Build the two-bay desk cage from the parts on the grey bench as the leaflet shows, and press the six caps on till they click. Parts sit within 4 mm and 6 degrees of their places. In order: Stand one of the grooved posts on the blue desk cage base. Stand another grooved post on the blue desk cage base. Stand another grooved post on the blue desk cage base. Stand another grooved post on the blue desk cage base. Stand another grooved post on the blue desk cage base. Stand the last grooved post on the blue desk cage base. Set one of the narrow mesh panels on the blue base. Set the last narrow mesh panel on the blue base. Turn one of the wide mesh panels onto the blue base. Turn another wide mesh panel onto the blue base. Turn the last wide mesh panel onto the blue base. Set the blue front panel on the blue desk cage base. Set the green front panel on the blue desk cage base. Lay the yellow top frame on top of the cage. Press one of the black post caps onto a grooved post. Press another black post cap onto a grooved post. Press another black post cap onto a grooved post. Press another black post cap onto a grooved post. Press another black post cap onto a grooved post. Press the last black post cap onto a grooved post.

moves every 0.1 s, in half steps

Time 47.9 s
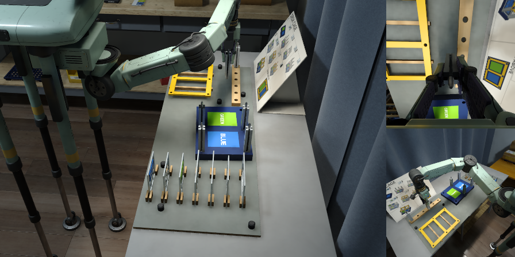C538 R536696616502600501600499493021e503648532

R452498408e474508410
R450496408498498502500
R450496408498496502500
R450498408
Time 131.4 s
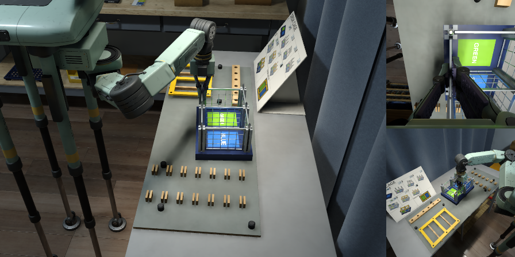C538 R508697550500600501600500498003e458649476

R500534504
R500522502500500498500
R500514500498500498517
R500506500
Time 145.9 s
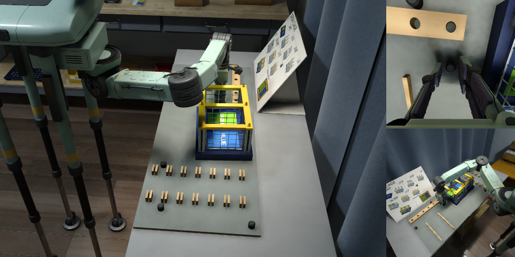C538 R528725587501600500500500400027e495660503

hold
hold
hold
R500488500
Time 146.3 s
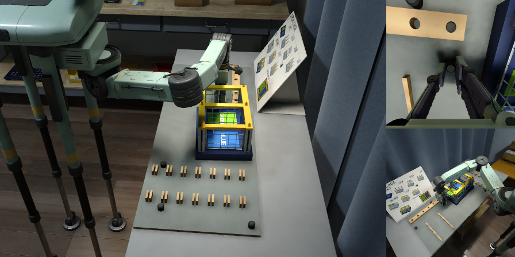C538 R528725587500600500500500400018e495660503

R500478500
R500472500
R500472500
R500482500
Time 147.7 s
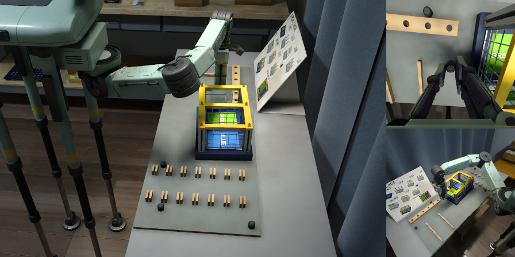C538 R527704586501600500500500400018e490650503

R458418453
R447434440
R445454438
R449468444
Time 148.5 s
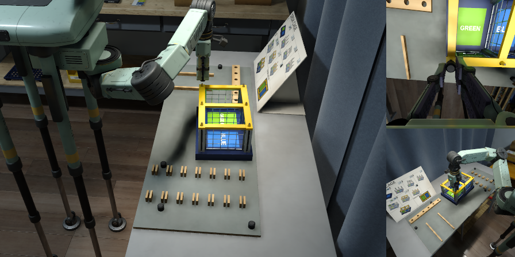C538 R509685566501600500500500400018e472645486

R500512498
hold
R500500500
hold
hold
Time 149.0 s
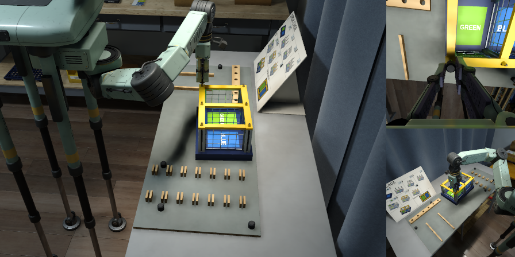C538 R509686566500600500500500400018e472646486

R500504500
R500506500500500498500
R500508500e504510496
R500510500
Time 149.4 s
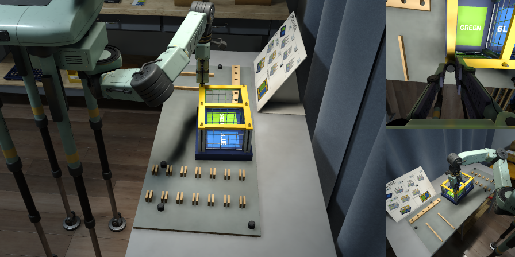C538 R509688566501600500500500400018e472647485

R500512500
R500510500
R500510500
R500510500
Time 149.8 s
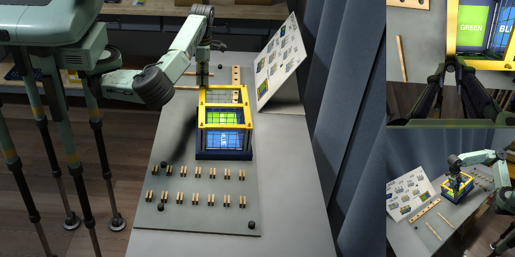C538 R509690566501600500500500400018e473648485

R500510500
R500514500
R500518500
R500522500
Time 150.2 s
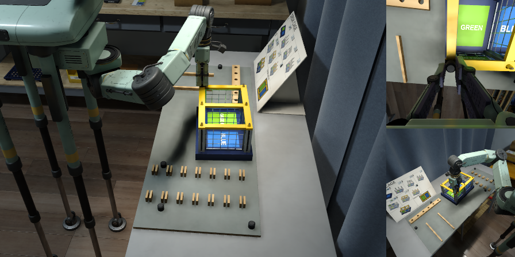C538 R509691566502600500500500400018e473648485

R500526500
R502502500
hold
R500500500
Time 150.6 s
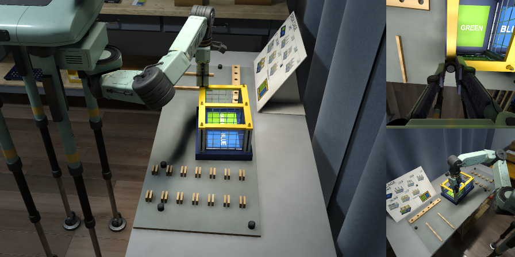C538 R509691566501600500500500400018e473648485

hold
hold
hold
R500500500500500500517
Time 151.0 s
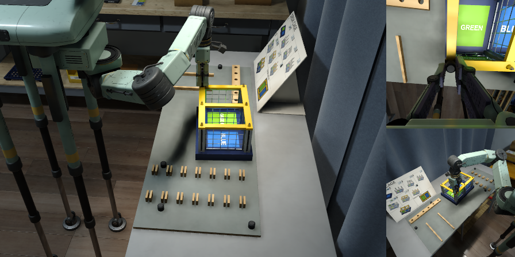C538 R509691566501600500500500400018e472648485

hold
hold
hold
hold
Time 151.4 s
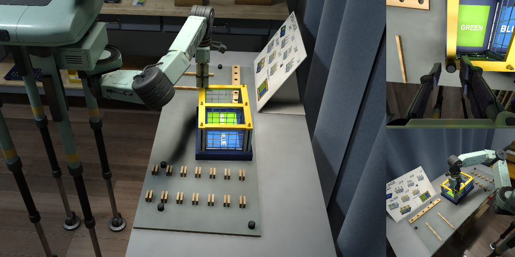C538 R509691566502600500500500400035e472648485

hold
R500494500
R500482500
R501474510
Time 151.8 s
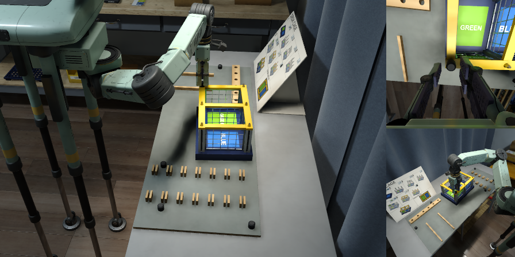C538 R509688566502600500500500400035e472647485

R507476532
R515486555
R520504577
R522518591e566498569
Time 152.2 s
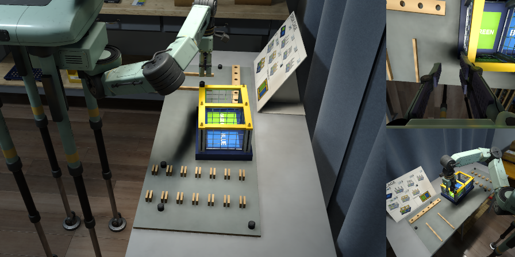C538 R512687580501600500500500400035e480642494

R524526594e578526574
R524532598e573524580
R524534594500500500500
R524532594
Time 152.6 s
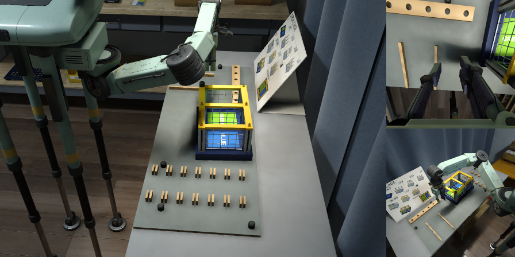C538 R517693598500600499500499400035e495646512

R524532592502500500500
R524534596
R524534594
R524536596
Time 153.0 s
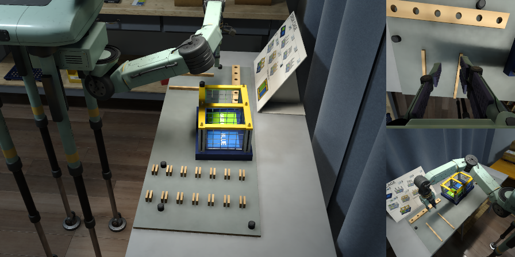C538 R523701622500600499500499400035e503647532

R524536594
R524536594
R524538594
R524538590
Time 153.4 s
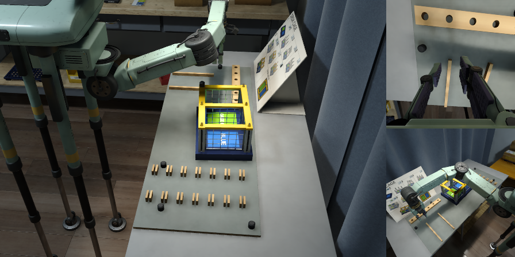C538 R527708640500600499500499400035e507652553

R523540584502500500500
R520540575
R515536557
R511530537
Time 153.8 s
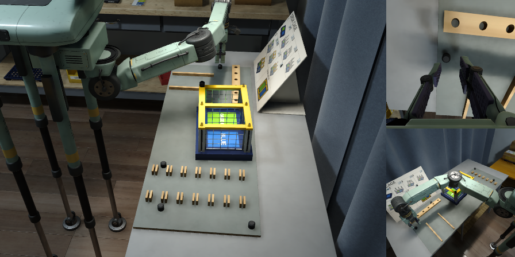C538 R531716657499600499500499400035e508658570

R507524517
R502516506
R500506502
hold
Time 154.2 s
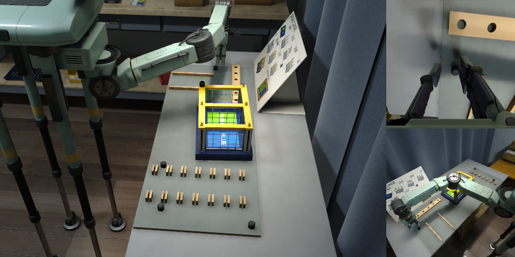C538 R532720659500600500500500400035e508660572

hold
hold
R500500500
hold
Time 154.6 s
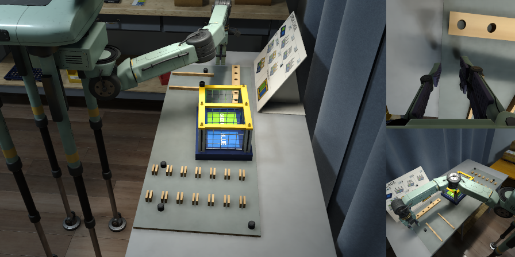C538 R532720659500600500500500400035e508660572

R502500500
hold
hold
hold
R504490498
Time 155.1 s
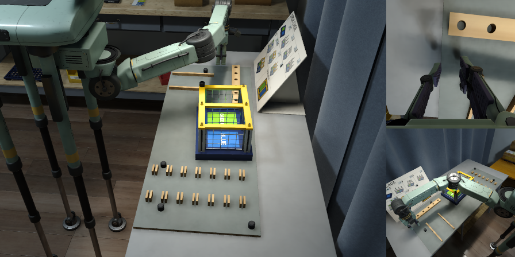C538 R532720659500600500500500400035e508660572

R510480495
R519488486
R527502482
R523512486
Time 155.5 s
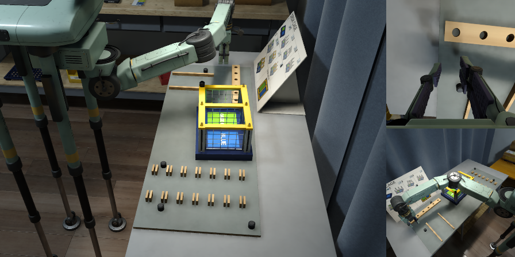C538 R536718656500600500500500400035e508660571

R510516495
hold
hold
hold
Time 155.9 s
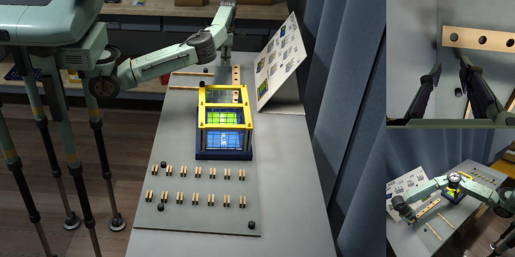C538 R537720656500600500500500400035e508661570

R504490496500512500500
R507480493500524500500
R511486489500540500500
R515500487498550500500
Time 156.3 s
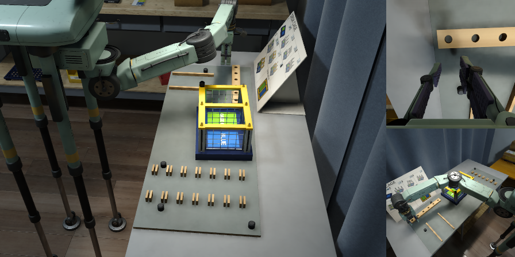C538 R539717654500600500482500402035e508659569

R511512489498536500500
R506518496500516500500
hold
R500504500
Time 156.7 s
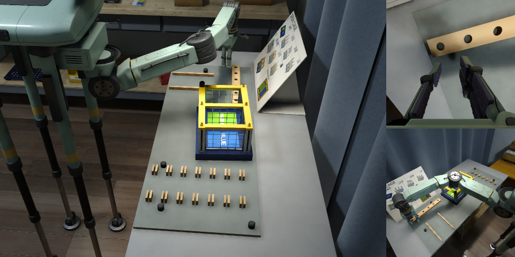C538 R541720653500600500466500406035e508660569

hold
hold
R496492498500490500500
R488484499500478500500
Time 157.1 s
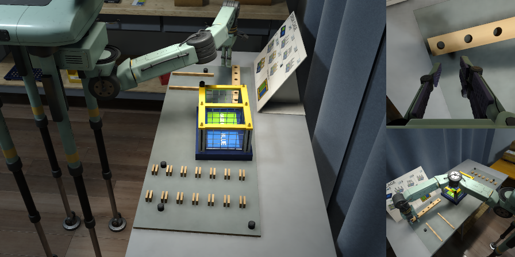C538 R540719653500600500471500404035e508660569

R482484500500462500500
R476492498500450500500
R476496496500446500500
R474496496500446500500
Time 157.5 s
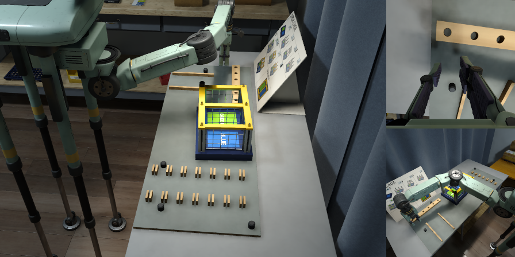C538 R535717652500600500508500400035e508659566

R474498498500446500500e505510490
R474500498500446500500
R474500496500446500500
R474500496500446502500
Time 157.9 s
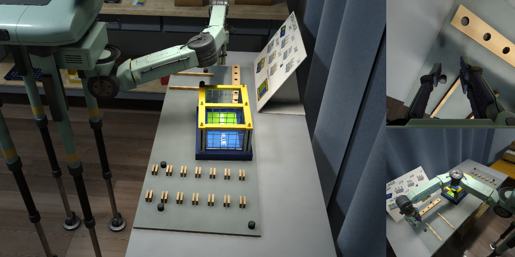C538 R530717652501600500543500410035e509660564

R474500498500444502500
R474502498498446500500
R474502498500446500500
R474500498500444500500
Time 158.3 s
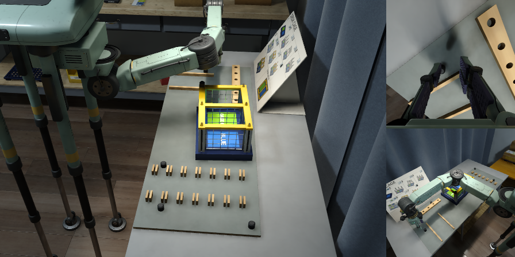C538 R523717651500600500580500440035e510661562

R476502496500444500500
R474504496500446500500
R474506498500446502500
R474508498500448502500
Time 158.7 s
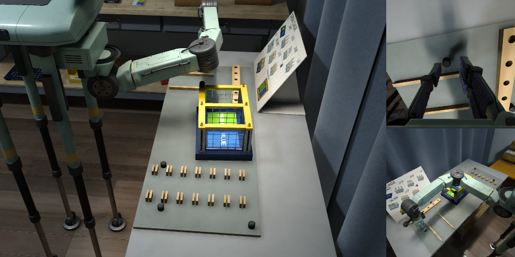C538 R517718651500600500598500478035e510662560

R482512500500464500500
R492512499500482500500
R498508498
R500504500
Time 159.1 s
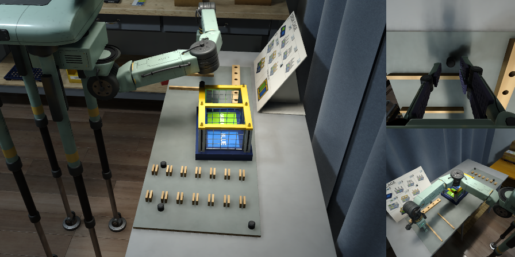C538 R515720650500600501600500491035e511664560

R500500500500500500500
R500500500
R500502500
R502514500
R502526500498498500500
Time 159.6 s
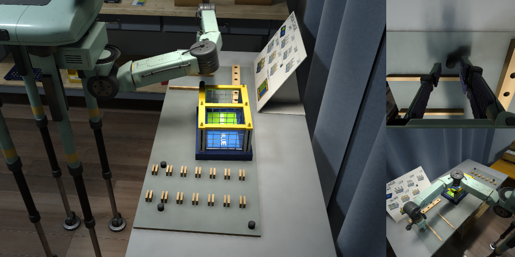C538 R516722650500600500600500491035e511665560

R500524500
R500516500500500500473
R500510500
hold
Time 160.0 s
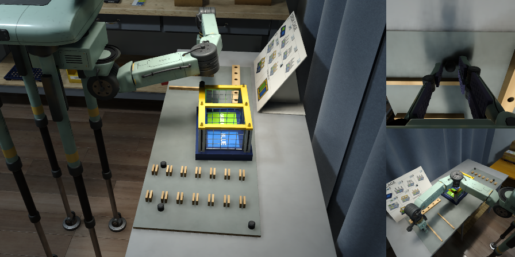C538 R515725650500600500600500492026e511667560

hold
R500500500
hold
hold
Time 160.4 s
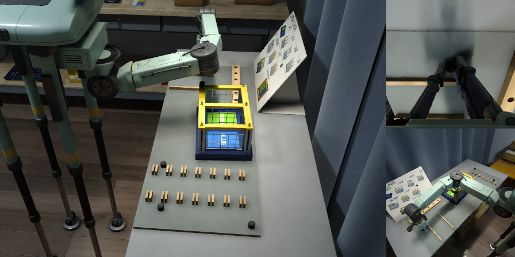C538 R515725650500600500600500492018e511667560

hold
hold
R500488500
R500478500
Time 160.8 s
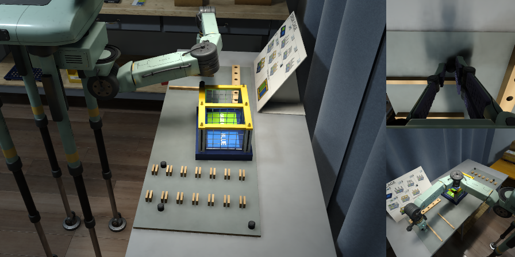C538 R516724650500600500600500492018e511666560

R500472500
R500472500
R498482500
hold
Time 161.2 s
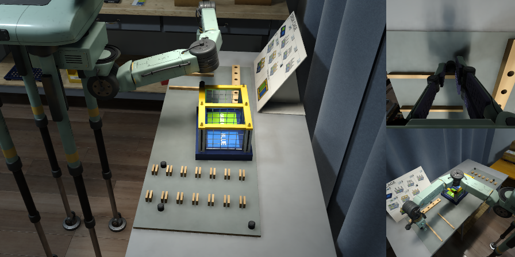C538 R515719650500600500600500492018e510664560

hold
hold
R505488492
R510476477
R516466454
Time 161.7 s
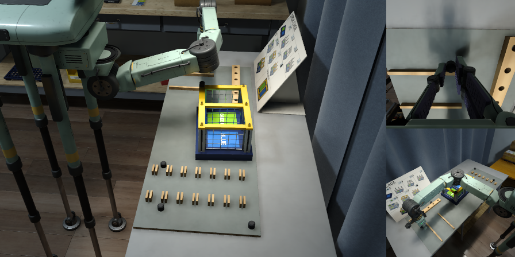C538 R516716648500600500600500492018e510662558

R524460432
R531458417
R535458411
R534462407
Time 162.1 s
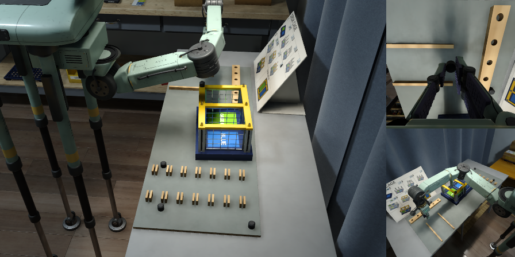C538 R523707631500600501600500492018e509658542

R536464407
R536464405e482496427
R536464405
R536466407
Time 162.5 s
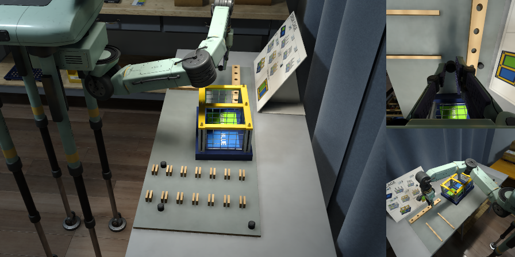C538 R529700613500600501600500492018e505657525

R536466407
R534466407
R536466407
R536468407e464470451
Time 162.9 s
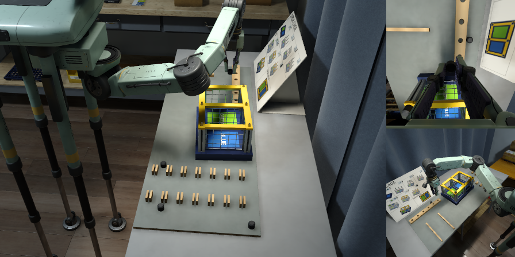C538 R538692589500600501600500492018e499655512

R534468407498500500500e460464455
R531470413
R530478425
R523488444
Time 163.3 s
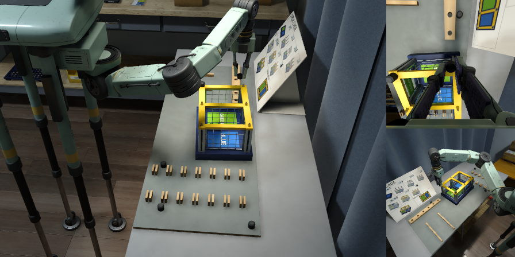C538 R545686572500600500600500492018e492651503

R517496458
R508504475
R503510490
hold
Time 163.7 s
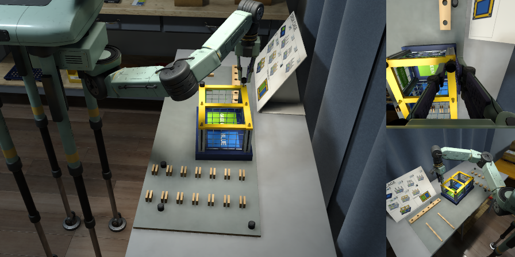C538 R548686564500600500600500492018e490652500

hold
R500500502
hold
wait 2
R500502500
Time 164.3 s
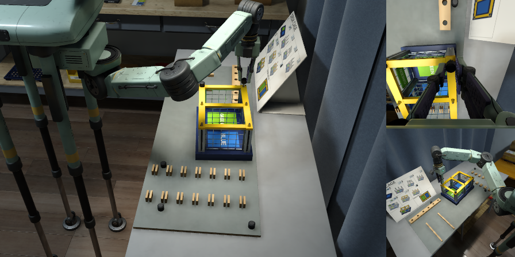C538 R548686565500600500600500492018e490652501

R500504500500500502500
R500508502502500502500
R500510502
R500510500
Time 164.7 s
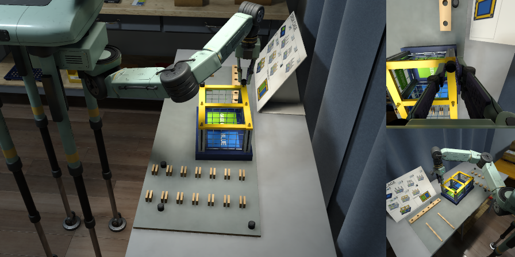C538 R548688565499600501600501492018e490653500

R500510500
R500512500
R500512500
R500510500
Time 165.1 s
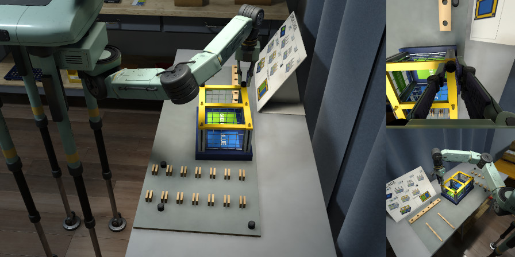C538 R548690565499600501600501492018e490654500

R500510500
R500514500
R500520500
R500524500
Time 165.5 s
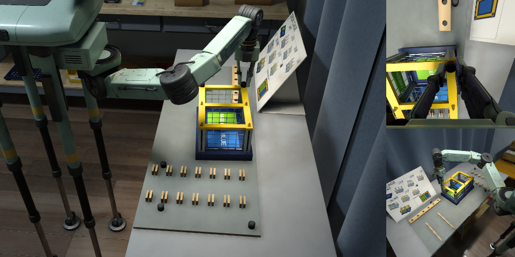C538 R548691565500600501600500492018e490654499

R500526500
R502502500500500500500
R502502500500500502500
hold
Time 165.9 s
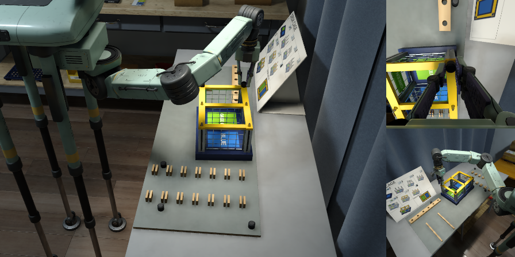C538 R548691565499600501600501492018e490654500

hold
hold
hold
R500502500500500500517
hold
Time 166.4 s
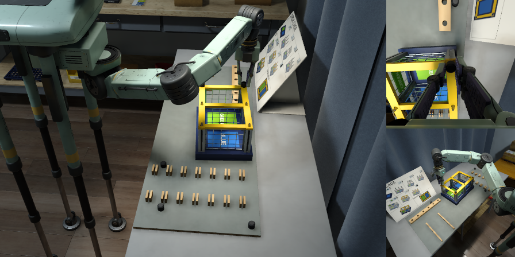C538 R548691565500600501600500492019e490654499

hold
hold
R498498500
hold
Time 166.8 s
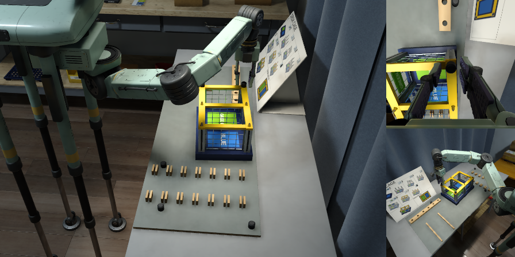C538 R548691565500600501600500492035e490654499

hold
R500488500
R502472502498498500500
R503462510498488500500
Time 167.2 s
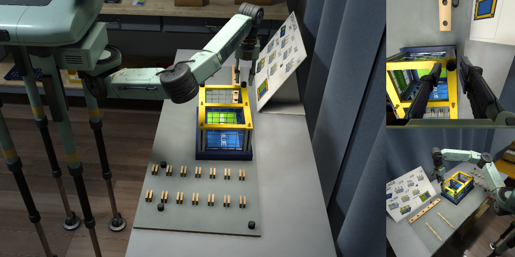C538 R548688565500600500600500492035e490653500

R504460522500476500500
R509480533500464500500
R512508545500452500500
R514532551500446500500
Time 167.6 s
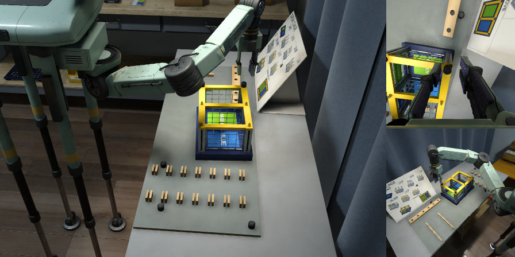C538 R549684572499600500598501519035e494652507

R514546553500442500500e523510532
R512556553500442500500e521508530
R512560553500442500500e525522532
R515566555500442500500
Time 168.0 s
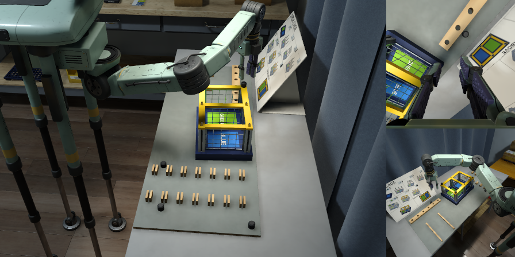C538 R552695584499600499580501560035e500656514

R514566553502444498500
R512566551502446498500
R512568547502448498500
R511564541500456500500
